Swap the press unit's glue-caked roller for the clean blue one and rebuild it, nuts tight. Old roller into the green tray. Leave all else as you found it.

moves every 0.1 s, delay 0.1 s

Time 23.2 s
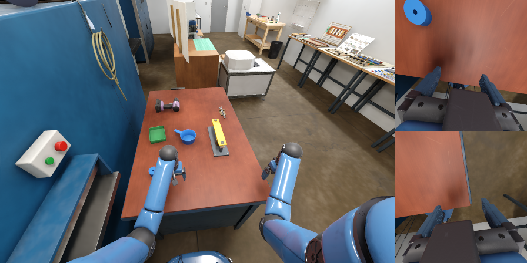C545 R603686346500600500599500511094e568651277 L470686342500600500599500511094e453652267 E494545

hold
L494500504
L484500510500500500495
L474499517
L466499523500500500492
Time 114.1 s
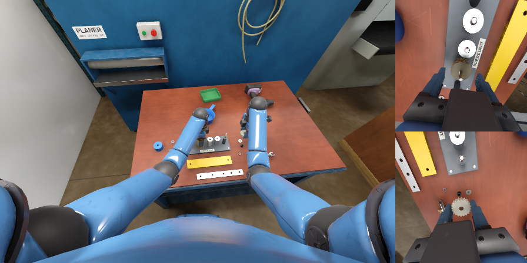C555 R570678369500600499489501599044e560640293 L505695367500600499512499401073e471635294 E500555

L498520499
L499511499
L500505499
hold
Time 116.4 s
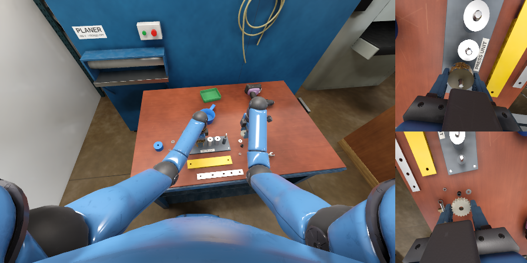C555 R570678369500600499489501599044e561640293 L504697367501600500512500401055e471635294 E500555

L500468500
L500467500
L499466499
L495466497
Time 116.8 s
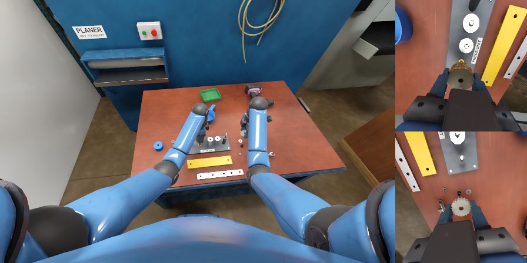C555 R570678369500600499489500599044e561640293 L504683367501600500512500401055e471635295 E500555

L483476490
L470488482
L461495478503500499500
L457499477506500498500
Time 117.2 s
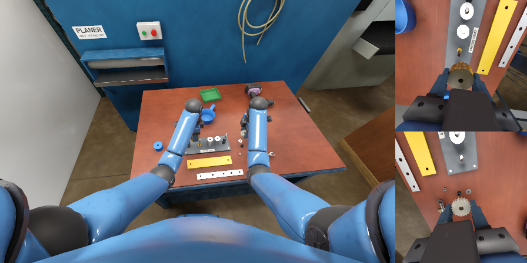C555 R570678369500600499489501599044e560640292 L495674361501600501512501401055e467638291 E500555

L456501476507500499500
L457500476507500499500
L457500476506500500500
L457500476504500501500
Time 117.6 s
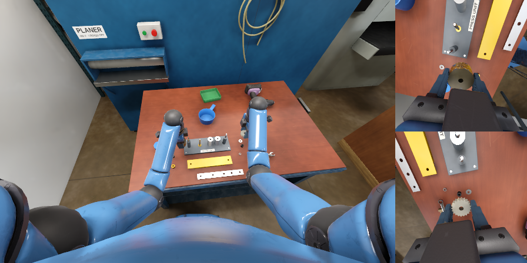C555 R570678369500600499489500599044e561640293 L476674351504599512512512401055e457648276 E500555

L456500476503500501500
L456501476502500502500
L458506476500500502500
L462514477497500502500
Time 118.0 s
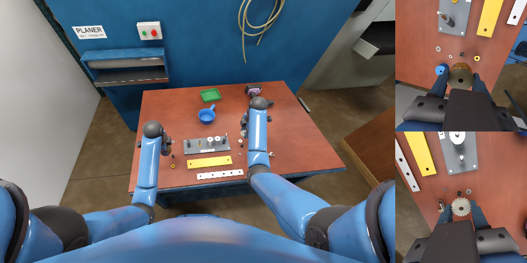C555 R570678369500600499489500599044e561640293 L457674340502599516511516402055e449653261 E500555

L474529483490500502500
L486542489485499501500
L495548496490500501500
L499547499497500501500
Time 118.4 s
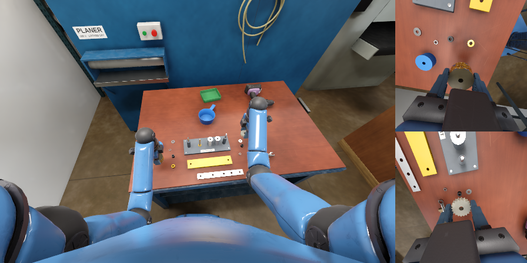C555 R570678369500600500489500599044e561640293 L447689334501600501512501401055e447654257 E500555

L501539499
L501528499
L500519499
L500513499
